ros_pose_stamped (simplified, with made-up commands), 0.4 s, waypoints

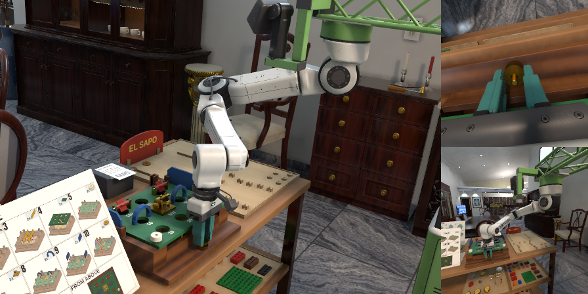R 486 425 49, 0 0 -100, 0 100 0, 29. Base. Camera -113 1368 720, 48 -80 -35, -84 -54 8
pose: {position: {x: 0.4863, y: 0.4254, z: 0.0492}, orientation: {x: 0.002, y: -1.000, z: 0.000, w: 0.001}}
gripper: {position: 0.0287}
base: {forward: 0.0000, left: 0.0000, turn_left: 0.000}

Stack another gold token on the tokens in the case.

pose: {position: {x: 0.4855, y: 0.4255, z: 0.0419}, orientation: {x: 0.002, y: -1.000, z: -0.001, w: 0.001}}
gripper: {position: 0.0158}
base: {forward: 0.0001, left: -0.0001, turn_left: 0.000}
